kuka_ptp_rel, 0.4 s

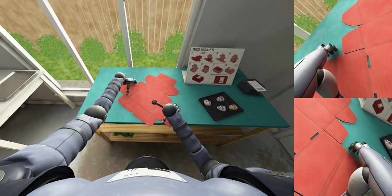R joints 7 11 -30 109 -16 -96 63, 457 -153 804, -8 5 -100, 81 -58 -9, 96, tips 15 -36 107, 21 130 107, 4 131 108, -13 130 104, -31 125 83. L joints 49 3 -21 39 22 -53 -8, 718 141 801, -6 2 -100, -95 30 6, 96, tips 15 36 106, 21 -130 107, 4 -131 108, -13 -130 104, -31 -125 83. Torso joints 746. Base. Head 0 53. Camera 124 0 1449, 61 0 -80, 0 -100 0

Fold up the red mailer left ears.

R: PTP_REL {A1 -0.15, A2 -0.13, A3 0.09, A4 0.30, A5 0.44, A6 -0.68, A7 -0.25}
R: SET_middle({middle_x 0.3, middle_y -1.2, middle_z 0.4})
L: PTP_REL {A1 -2.45, A2 1.15, A3 0.03, A4 4.76, A5 -0.28, A6 -1.91, A7 0.88}
